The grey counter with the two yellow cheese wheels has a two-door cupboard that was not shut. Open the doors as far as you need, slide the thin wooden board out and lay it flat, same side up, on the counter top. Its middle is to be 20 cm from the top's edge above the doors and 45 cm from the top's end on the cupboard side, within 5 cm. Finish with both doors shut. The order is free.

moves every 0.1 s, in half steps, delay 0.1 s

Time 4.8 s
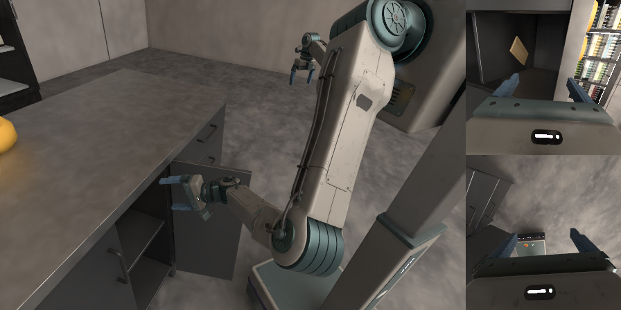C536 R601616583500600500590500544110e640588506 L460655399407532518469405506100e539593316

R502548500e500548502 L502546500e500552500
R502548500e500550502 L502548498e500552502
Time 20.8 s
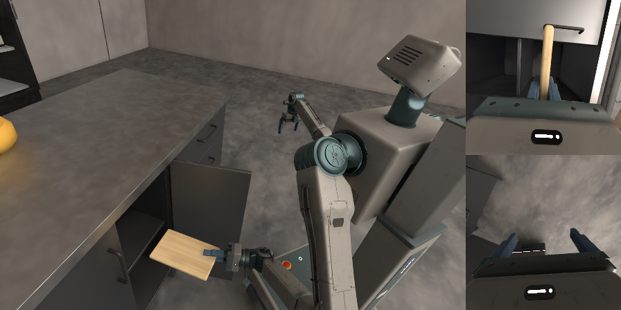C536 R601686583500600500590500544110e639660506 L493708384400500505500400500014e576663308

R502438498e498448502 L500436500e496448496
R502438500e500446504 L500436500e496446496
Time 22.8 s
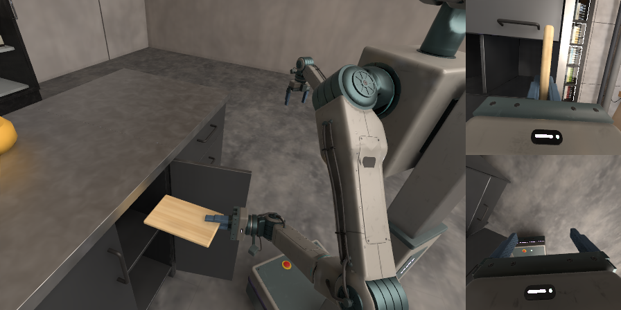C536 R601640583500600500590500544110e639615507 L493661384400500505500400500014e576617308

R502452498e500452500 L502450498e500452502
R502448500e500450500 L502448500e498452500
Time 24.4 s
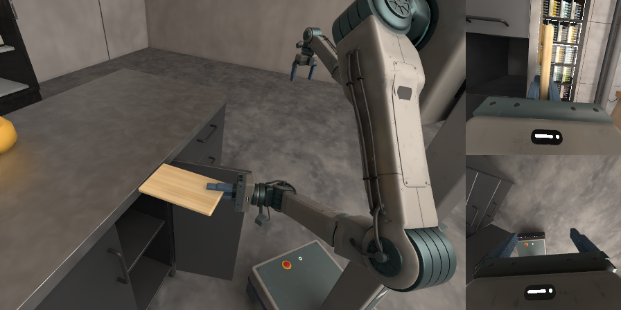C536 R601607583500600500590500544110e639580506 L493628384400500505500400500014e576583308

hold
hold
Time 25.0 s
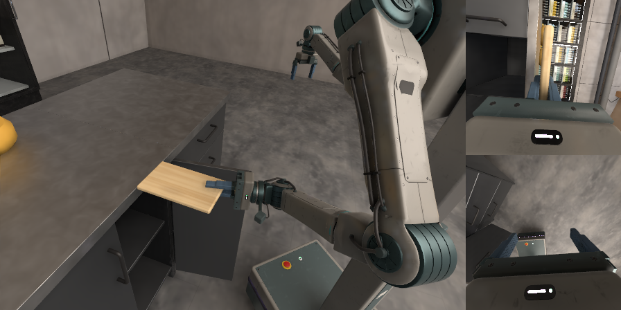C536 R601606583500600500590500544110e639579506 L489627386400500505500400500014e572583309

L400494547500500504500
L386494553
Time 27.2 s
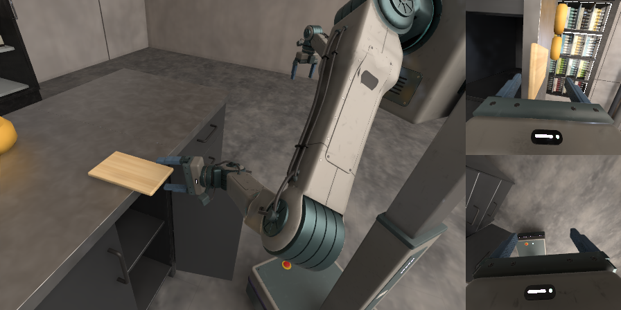C536 R601605583500600500590500544110e639579506 L459626396405521521479402505100e527569307

L484460504494518480500
L466474514496512486500
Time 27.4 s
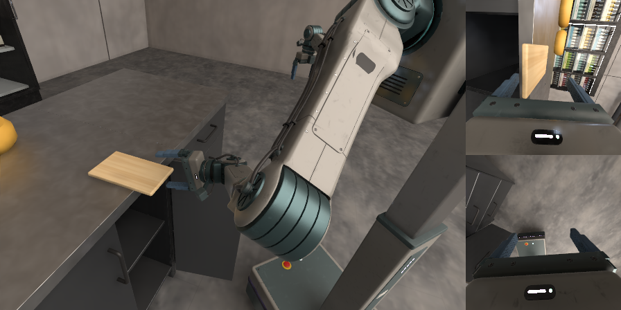C536 R601605583500600500590500544110e639579506 L458622396408528527473404508100e514556306

L456486518498508490500
L450494520
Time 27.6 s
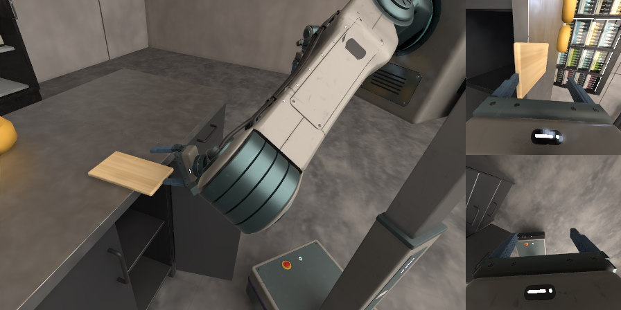C536 R601606583500600500590500544110e639579506 L454621398410532529470405510100e506549309

L440496520500502496500
L430498521
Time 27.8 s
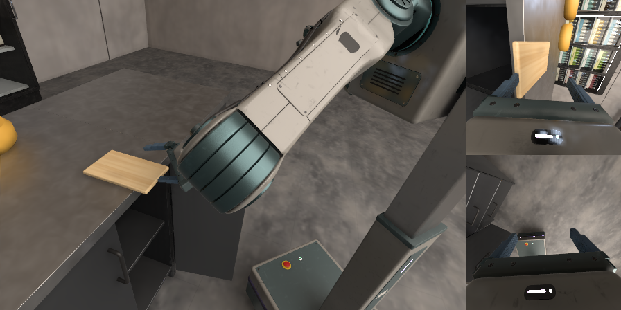C536 R601606583500600500590500544110e639579506 L449621400411533530468406510100e501547312

L420496525
L414496529
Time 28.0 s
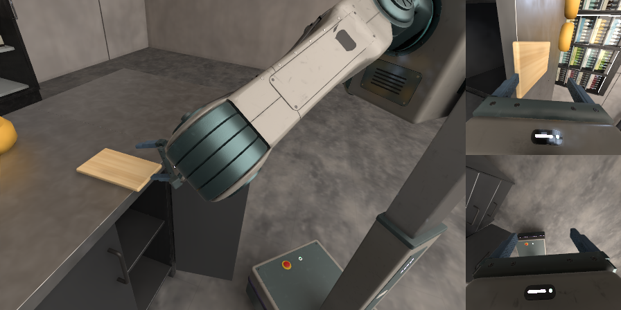C536 R601605583500600500590500544110e640579506 L442621402411534530468406510100e498546315

L414496529
L416496529
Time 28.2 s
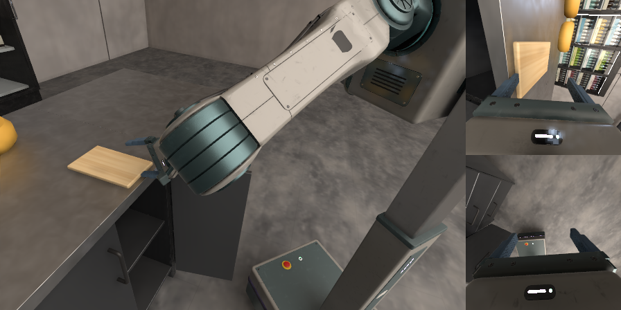C536 R601606583500600500590500544110e639579506 L434621404411534530468406510100e496547317

L420496527
L434494520
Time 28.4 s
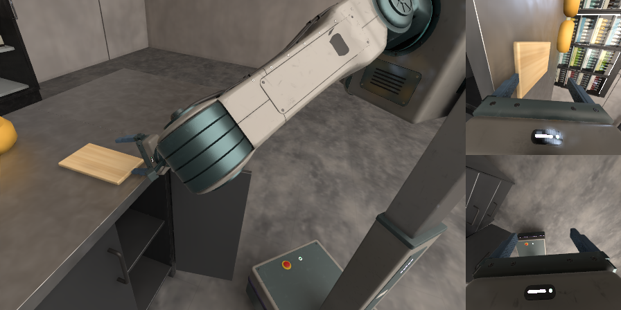C536 R601606583500600500590500544110e639579506 L426621407411534530468406510100e495550320

L452494514
L474496508
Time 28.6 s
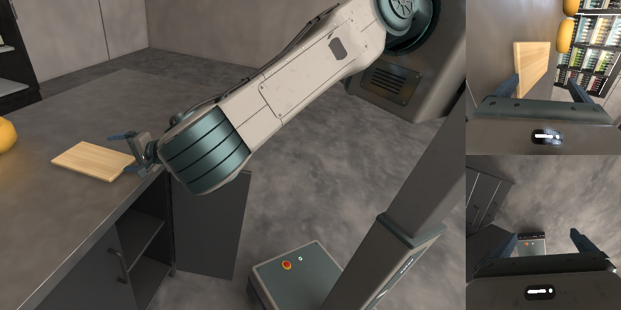C536 R601605583500600500590500544110e639579506 L421621409411534530468406510100e494551321

hold
L500496500
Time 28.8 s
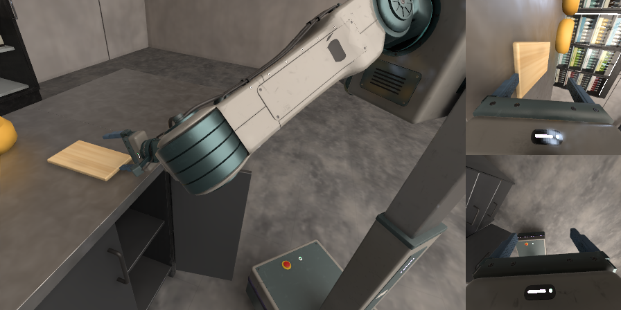C536 R601606583500600500590500544110e640579506 L419621409411534530468406510100e494552322

hold
hold
L522484492498494500500
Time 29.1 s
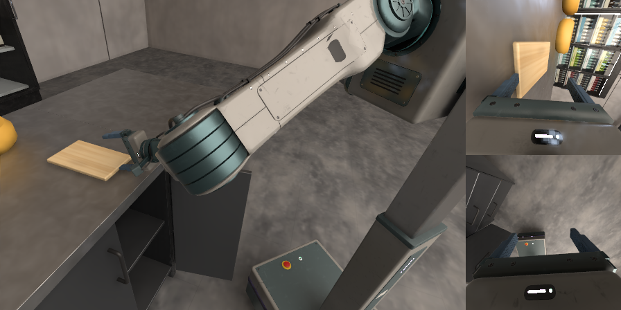C536 R601605583500600500590500544110e640579506 L419621409411534530468406510100e494552322

L544474486498486498460
L578476499500480488460
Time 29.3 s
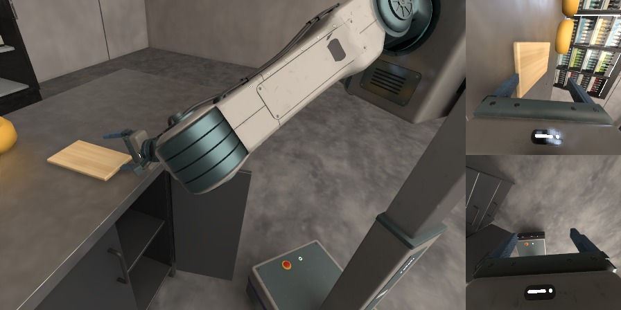C536 R601605583500600500590500544110e640579506 L422619408410534527467406510100e493549321

L602490519502478476460
L616508543502482466500
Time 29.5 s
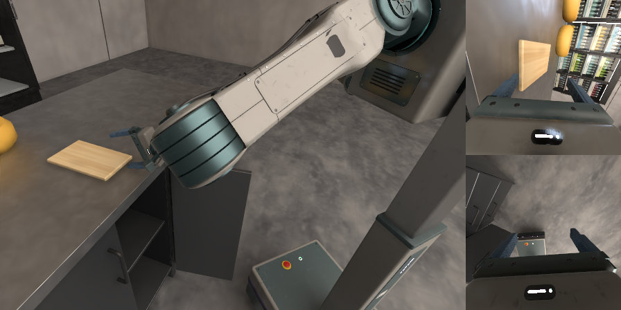C536 R601605583500600500590500544110e640579506 L430618409411540521461408507079e494550321

L616524559504486460460
L612536569506490458460
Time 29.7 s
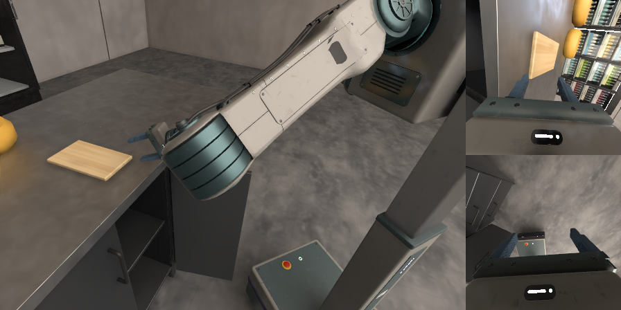C536 R601605583500600500590500544110e640579506 L441620414415550517450414504060e499559322

L609542575508492456460
L607546579506496456460
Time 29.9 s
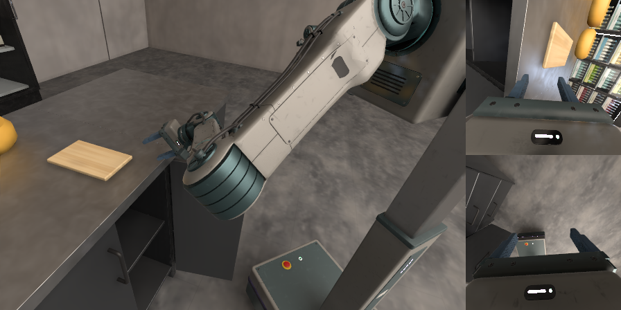C536 R601605583500600500590500544110e639579506 L450624421422561515439421500041e506571325

L605548583506496456460
L601552583506498456480
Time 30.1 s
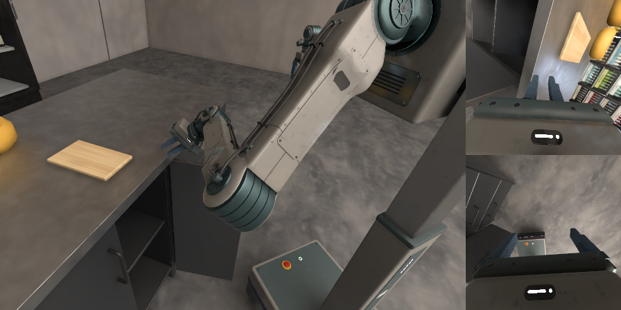C536 R601605583500600500590500544110e639579506 L460629428431571515428430498020e514583331

L599558585506500456500
L591566583504500458500
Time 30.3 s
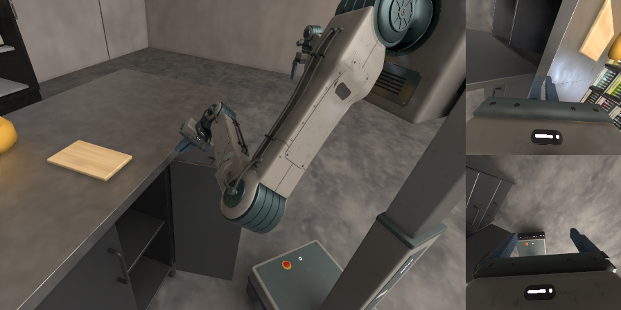C536 R601606583500600500590500544110e639579506 L468634436441579516419441497000e521593339

L585574577502500462500
L576580559500500466500
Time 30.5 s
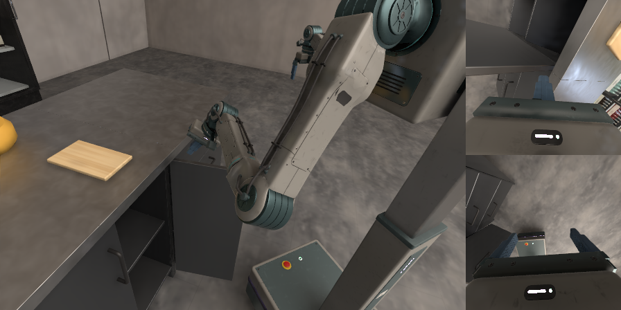C536 R601605583500600500590500544110e639579506 L476641443451586517413451496000e529601348

L568582536498500468500
L560572504494500472500
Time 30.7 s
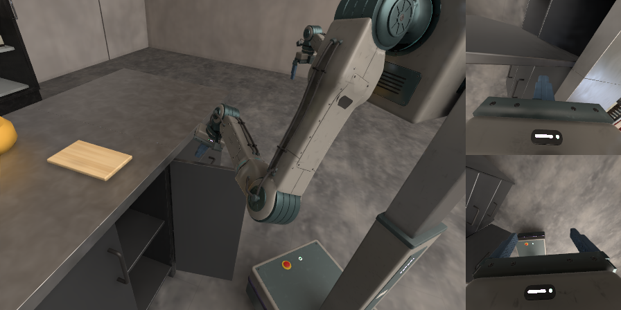C536 R601606583500600500590500544110e639579506 L482649448460590516408460497000e535605353

L552558480492498476500
L542538458490498482500
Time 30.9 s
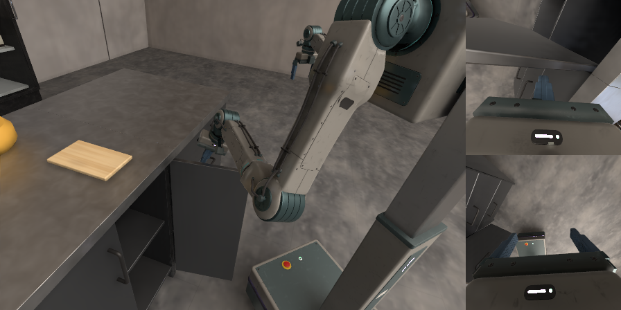C536 R601606583500600500590500544110e639579506 L487655447468594514405468497000e538606354

L534522444490498488500
L528510432490498496500
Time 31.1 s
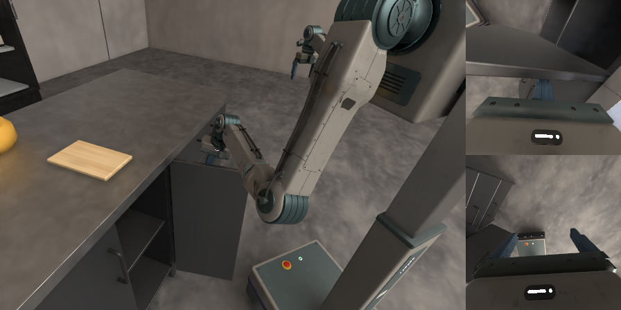C536 R601606583500600500590500544110e639579506 L490657442472595510404472498000e538606352

L521506420490498504500
L507504402490498514500
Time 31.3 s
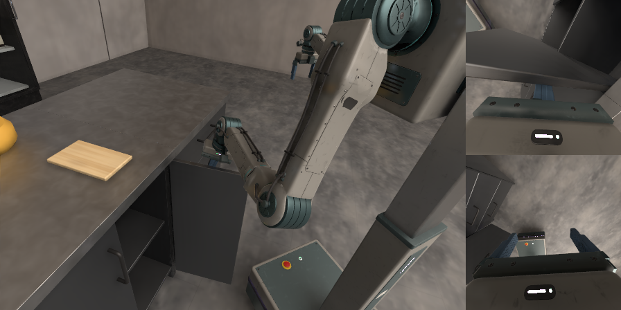C536 R601606583500600500590500544110e639579506 L492658436471596507404471498000e539604346

L491504390490500522500
L471504384492500528500
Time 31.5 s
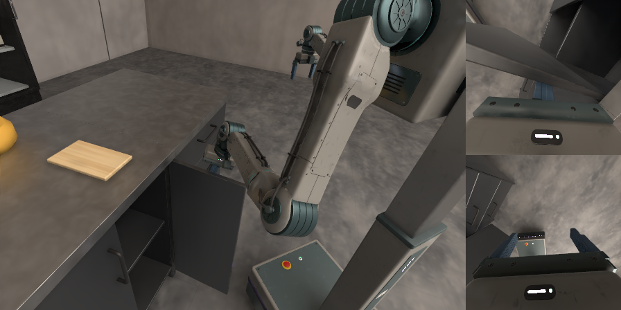C536 R601606583500600500590500544110e639579506 L492659426466594504406466499000e540600338

L451506388492502532500
L433504396492502536500
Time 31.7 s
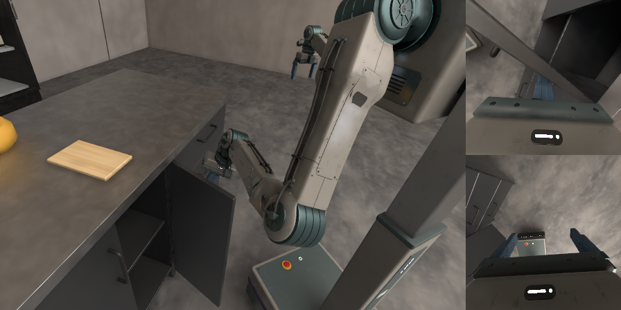C536 R601605583500600500590500544110e639579506 L488660416457590502410457500000e538595329

L419504407492502536500
L407504419494504536500
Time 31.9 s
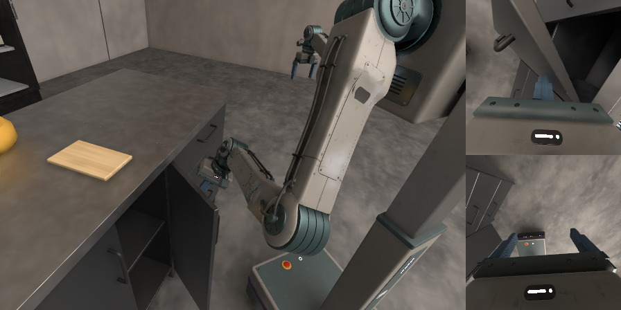C536 R601605583500600500590500544110e639579506 L481660407447585500415447502000e535590323

L400504431496504536500
L400502447498504534500
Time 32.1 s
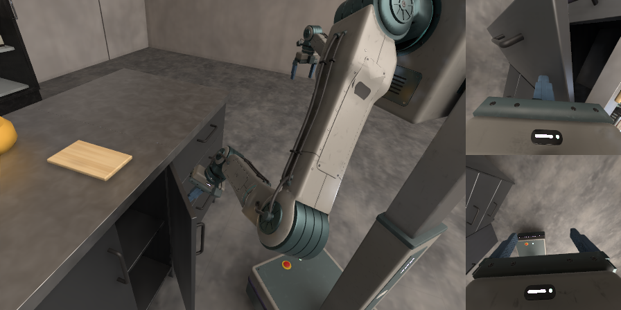C536 R601606583500600500590500544110e639579506 L472661400438578500422438504000e532585320

L406502463498504530500
L416502475500504524500
